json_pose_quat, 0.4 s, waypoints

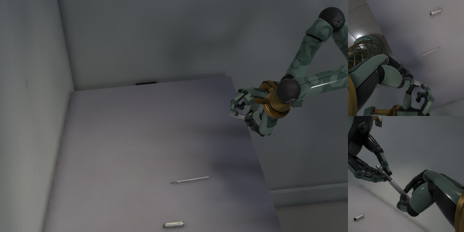R 503 -11 227, 64 47 -60, 64 9 76, 1, tips 15 28 90, 16 46 91, 5 37 53. L 475 41 248, 42 -87 -26, 15 -22 96, 0, tips 14 -35 105, 18 -42 105, 3 -48 107. Camera 686 1321 1022, -1 -87 -50, -100 6 -8
{"right": {"position": [0.503, -0.011, 0.227], "rotation": [0.137, 0.524, 0.725, 0.425], "gripper": 0.001, "thumb": [0.015, 0.028, 0.090], "index": [0.016, 0.046, 0.091], "middle": [0.005, 0.037, 0.053]}, "left": {"position": [0.475, 0.041, 0.248], "rotation": [0.595, 0.771, 0.193, 0.123], "gripper": 0.000, "thumb": [0.014, -0.035, 0.105], "index": [0.018, -0.042, 0.105], "middle": [0.003, -0.048, 0.107]}}

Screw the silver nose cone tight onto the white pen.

{"right": {"position": [0.502, -0.010, 0.227], "thumb": [0.016, 0.035, 0.087], "index": [0.017, 0.040, 0.088]}, "left": {"position": [0.475, 0.042, 0.248], "gripper": 0.009, "thumb": [0.013, -0.028, 0.104], "index": [0.018, -0.050, 0.105], "middle": [0.002, -0.054, 0.106]}}
